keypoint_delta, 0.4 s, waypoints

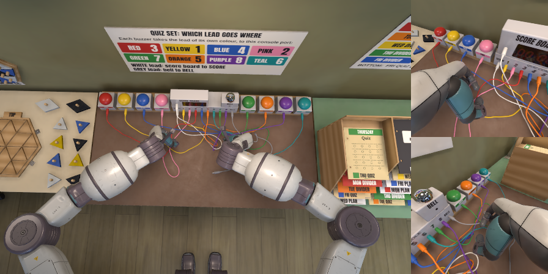R 135 1126 246, -29 90 31, 95 23 23, 10, tips 24 36 133, 26 80 135, 9 54 93. L -148 1140 241, 48 88 -2, 64 -37 -67, 10, tips 24 -36 133, 26 -80 135, 9 -55 93. Base. Camera 1236, 1 98 22, 100 -1 0

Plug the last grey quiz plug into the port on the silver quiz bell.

R505495462484503458479501488t500499500i500500500m500500500 L500500500503498497497501503t500501500i500500501m500500500 B500500500
